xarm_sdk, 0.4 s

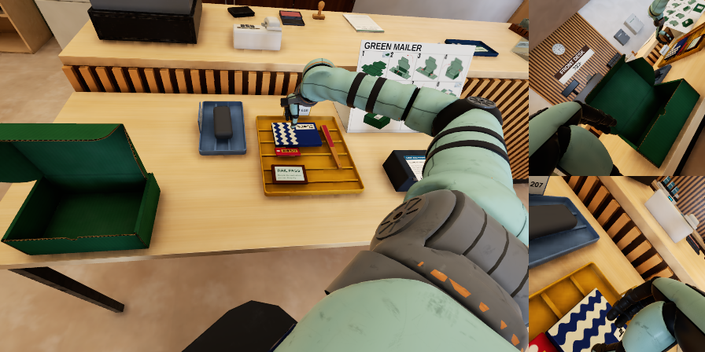R 486 -522 889, -7 3 -100, 87 -48 -8, 29, tips 13 16 105, 18 57 105, 4 58 105. L 431 301 984, 23 -32 -92, -53 75 -40, 81, tips 13 10 103, 17 -89 104, 3 -89 105. Base. Head -41 46. Camera 120 -52 1356, 42 -45 -79, -64 -76 9
right.set_servo_cartesian([486.4, -521.6, 889.4, -175.6, 0.3, 61.3])
right.set_gripper_position(301)
right.move_thumb(13.1, 16.4, 104.6)
right.move_index(17.8, 56.9, 105.3)
right.move_middle(3.8, 58.3, 105.1)
left.set_servo_cartesian([431.0, 301.0, 983.5, -156.7, 0.2, -144.9])
left.set_gripper_position(850)
left.move_thumb(12.5, 10.5, 103.2)
left.move_index(17.4, -89.3, 104.1)
left.move_middle(3.1, -89.3, 105.5)
base.move(0.0, 0.0, 0.0)
head.move(-40.5, 46.4)

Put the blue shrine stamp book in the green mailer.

right.set_servo_cartesian([486.4, -528.0, 883.3, -176.6, 0.6, 60.5])
right.set_gripper_position(403)
right.move_thumb(13.1, 11.9, 104.6)
right.move_index(17.9, 66.8, 105.4)
right.move_middle(3.8, 66.7, 105.2)
left.set_servo_cartesian([431.1, 300.8, 983.5, -156.7, 0.1, -144.9])
left.move_thumb(12.6, 10.7, 103.4)
left.move_middle(3.2, -89.5, 105.4)
base.move(0.0, -0.4, 0.0)
